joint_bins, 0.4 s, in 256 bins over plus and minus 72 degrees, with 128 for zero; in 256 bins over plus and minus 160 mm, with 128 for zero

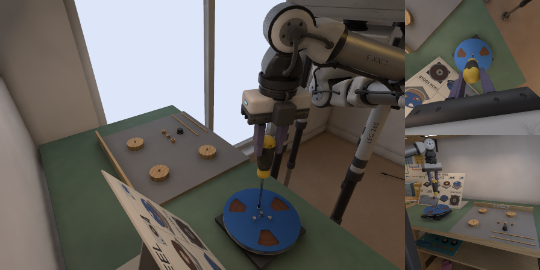R joints -53 109 68 101 66 107 76, 687 -15 232, -1 0 -100, -75 67 1, 31. Torso joints 549. Camera 1074 124 520, -66 -52 -55, -61 79 -1

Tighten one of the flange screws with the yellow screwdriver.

128 130 129 128 127 126 173 50 128
